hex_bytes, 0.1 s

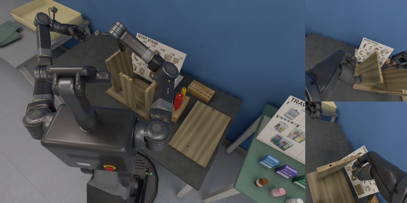R -176 675 836, 0 100 2, 0 -2 100, 0, tips 15 40 125, 24 56 125, 6 55 125, -10 40 64, -21 39 58. L -410 655 905, 73 58 -37, -27 -25 -93, 44, tips 15 -17 124, 21 -77 126, 4 -76 125, -13 -77 122, -28 -79 109. Base. Camera 1050, 0 83 56, 100 0 0

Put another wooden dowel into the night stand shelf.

9077E280D81C7E87D6FFF800800800800800800800800800800800800800800800800800800800800800897800800800800800800800800800800800800800800800800800800
